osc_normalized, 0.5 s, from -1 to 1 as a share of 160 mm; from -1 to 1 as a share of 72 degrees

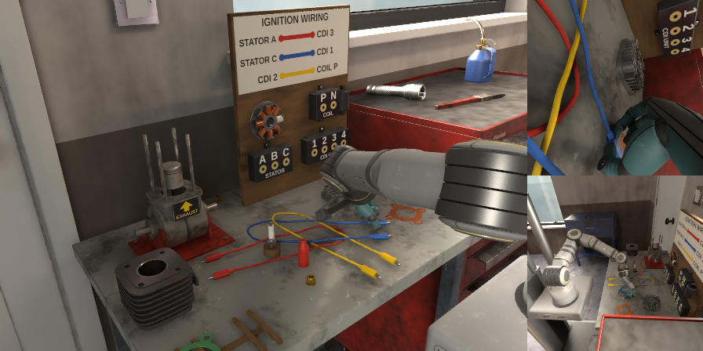R 404 12 1, -33 -38 -86, 75 -66 0, 2, tips 15 28 90, 16 48 91, 5 37 61. Base. Camera -74 629 440, 75 -53 -39, -59 -81 -5

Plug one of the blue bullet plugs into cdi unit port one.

[-0.003, 0.004, 0.146, 0.000, 0.000, 0.000, 1.00, -0.003, -0.039, 0.023, -0.008, 0.032, 0.021, 0.000, 0.001, -0.019, 0.000, 0.000, 0.000]
